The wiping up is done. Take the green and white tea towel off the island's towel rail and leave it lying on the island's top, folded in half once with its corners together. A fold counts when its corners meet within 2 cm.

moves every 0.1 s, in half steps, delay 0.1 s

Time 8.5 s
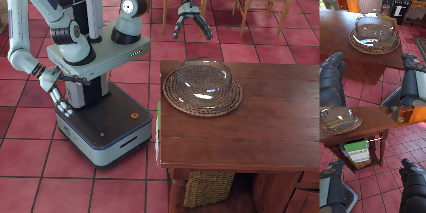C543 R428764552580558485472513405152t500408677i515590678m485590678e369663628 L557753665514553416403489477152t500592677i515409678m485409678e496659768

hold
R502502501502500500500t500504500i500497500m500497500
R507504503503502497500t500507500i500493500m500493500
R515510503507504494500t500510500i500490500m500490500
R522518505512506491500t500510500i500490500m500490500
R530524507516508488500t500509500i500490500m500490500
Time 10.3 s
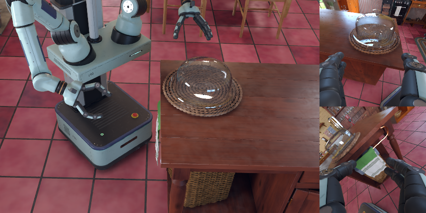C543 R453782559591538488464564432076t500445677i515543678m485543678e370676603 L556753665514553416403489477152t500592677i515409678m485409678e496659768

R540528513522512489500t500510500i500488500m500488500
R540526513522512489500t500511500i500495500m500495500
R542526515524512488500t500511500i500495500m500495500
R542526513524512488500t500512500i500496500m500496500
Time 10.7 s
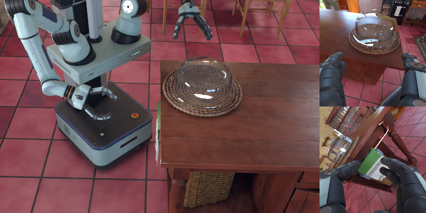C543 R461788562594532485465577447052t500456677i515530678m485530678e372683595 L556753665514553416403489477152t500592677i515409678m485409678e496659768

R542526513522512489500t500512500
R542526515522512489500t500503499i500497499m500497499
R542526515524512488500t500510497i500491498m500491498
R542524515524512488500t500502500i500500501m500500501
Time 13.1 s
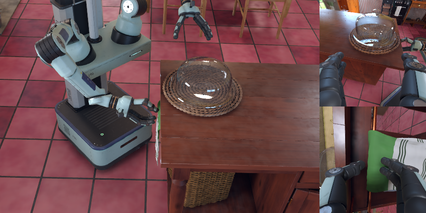C543 R510808574596520482479598500041t500467677i515531678m485531678e402715570 L556753665514553416403489477152t500592677i515409678m485409678e496659768

R538512504
R521514501
R510516500t500502500i500498500m500498500
R504514499t500501500i500499500m500499500
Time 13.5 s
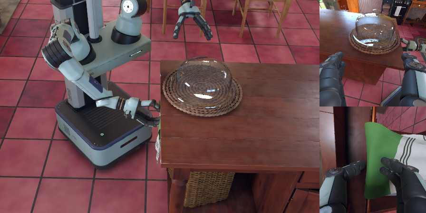C543 R517811575596520483480598500041t500467677i515531678m485531678e409720569 L557753665514553416403489477152t500592677i515409678m485409678e496659768

R502510500t500504499i500497499m500497499
R500508500501500494500t500508498i500494499m500496499
R500508500501500487500t500510497i500493498m500497499
R500506498500500484500m500498500
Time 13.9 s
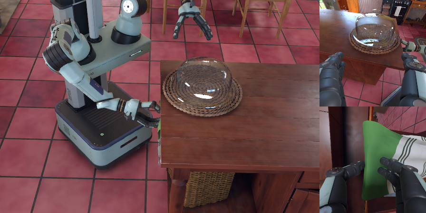C543 R517812575597517483483598500034t500470676i515527678m485524676e409723568 L557753665514553416403489477152t500592677i515409678m485409678e496659768

R498504499498500484500t500509498i500496499m500499500
R496502501500500490500
R496498501
R498494500t500508498m500499500
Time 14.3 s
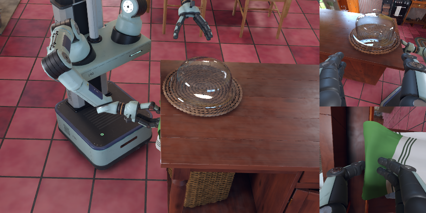C543 R518812575598508483491600500028t500472676i515522676m485523676e407731565 L556753665514553416403489477152t500592677i515409678m485409678e496659768

R498494499i500499500
R498494499t500507498i500498500m500498500
R498496500
R500496500i500498500m500498500
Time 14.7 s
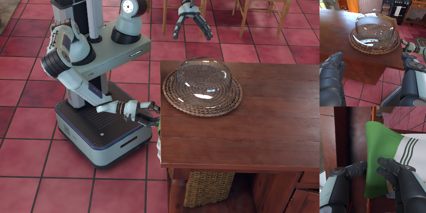C543 R517811575598508483491600500022t500477675i515521676m485522676e407730566 L556753665514553416403489477152t500592677i515409678m485409678e496659768

R500496500t500505499i500498500m500498500
Rm500498500
Ri500498500m500498500
Rt500504499m500497500
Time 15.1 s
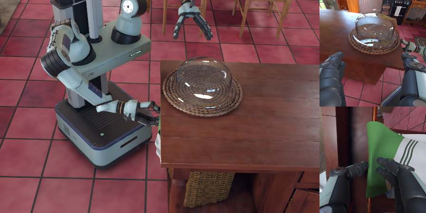C543 R517810575598508483491600500018t500479675i515519676m485520676e407729566 L556753665514553416403489477152t500592677i515409678m485409678e496659768

Ri500498500
hold
Rt500505499m500498500
Ri500499500m500498500
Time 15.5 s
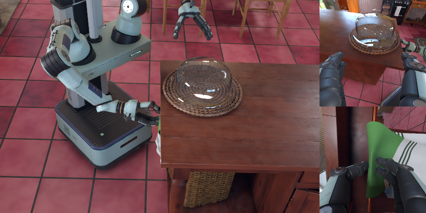C543 R517810575598508483491600500016t500480675i515517676m485519677e407729566 L556753665514553416403489477152t500592677i515409678m485409678e496659768

Ri500499500
Rt500505499i500498500m500497499
hold
hold
Rt500506498i500499500m500497499
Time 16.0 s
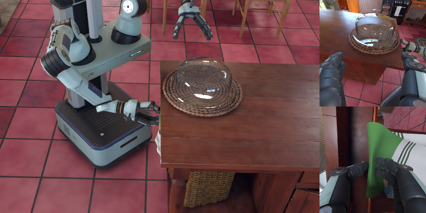C543 R517810575598508483492600500014t500480675i515516676m485518677e406729566 L556753665514553416403489477152t500592677i515409678m485409678e496659768

Rm500497500
hold
Ri500499500
hold
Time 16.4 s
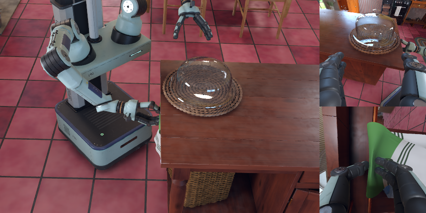C543 R517810575598508483492600500013t500480676i515515676m485517677e406729566 L556753665514553416403489477152t500592677i515409678m485409678e496659768

Rm500497499
Rt500507498
hold
Ri500499500
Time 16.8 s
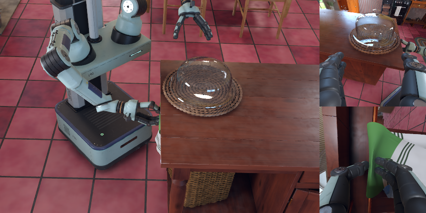C543 R517810575598508483492600500013t500480676i515515676m485517677e406729566 L556753665514553416403489477152t500592677i515409678m485409678e496659768

hold
hold
hold
hold
R500502500
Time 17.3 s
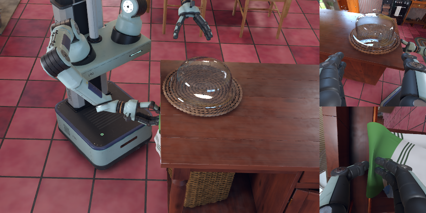C543 R517810575598508483492600500013t500480676i515515676m485517677e406729566 L556753665514553416403489477152t500592677i515409678m485409678e496659768

R498502500
R494502499
R490502500
R487502499i500499500m500497499
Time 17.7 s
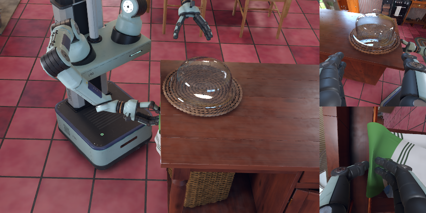C543 R517810575598508483492600500012t500481676i515514676m485516677e406729566 L557753665514553416403489477152t500592677i515409678m485409678e496659768

R487502499
R487502499i500499500m500498500
R485500499t500504499i500499500m500498500
R477494497t500504499
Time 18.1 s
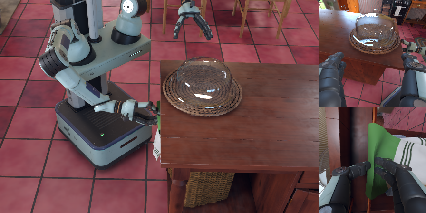C543 R514810575598509483491600500007t500485675i515514676m485514676e404729566 L557753665514553416403489477152t500592677i515409678m485409678e496659768

R466490496i500498500m500498500
R452484495t500502500m500498500
R442480491t500502500i500498500m500498500
R440476487500500502500m500497500
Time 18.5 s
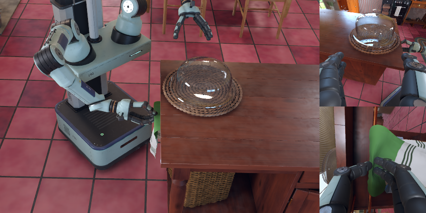C543 R507808574598509483491600500002t500488674i515512676m485513677e399726566 L557753665514553416403489477152t500592677i515409678m485409678e496659768

R443474483501500504500t500502500i500498500
R449470473499500506500t500495503i500502502m500503502
R470480478499500506500t500498503i500499502m500500502
R489492490t500500502i500498501m500498501
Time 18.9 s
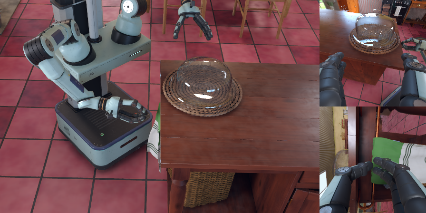C543 R495803570598511482488599500000t500489674i515511677m485511677e390715570 L556753665514553416403489477152t500592677i515409678m485409678e496659768

Rt500504500i500495500m500495500
Rt500502500i500499500m500498500
Rt500503499i500498499m500498499
Rt500505498i500496498m500496498
